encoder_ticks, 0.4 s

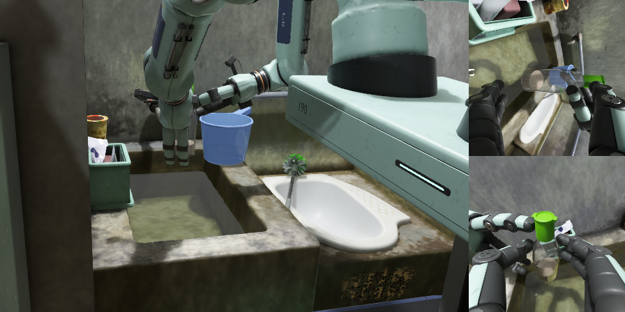R joints 96 49 -1 108 52 89 -90, 264 -642 227, 95 9 -30, -3 -92 -39, 43, tips 0 -35 176, 15 26 177, -15 35 178. L joints -41 98 29 62 29 17 72, 294 -574 206, -26 -78 -57, -22 -53 82, 152, tips 0 92 177, 15 -91 178, -15 -91 178. Torso joints 309. Camera 532 574 526, -29 -90 -32, -96 29 5
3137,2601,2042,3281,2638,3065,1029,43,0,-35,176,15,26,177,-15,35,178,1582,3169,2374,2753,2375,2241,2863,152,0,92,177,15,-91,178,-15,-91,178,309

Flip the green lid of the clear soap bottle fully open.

3138,2601,2042,3281,2637,3066,1029,28,0,-17,170,15,11,173,-15,21,174,1570,3160,2378,2747,2343,2239,2909,152,0,92,177,15,-91,178,-15,-91,178,308
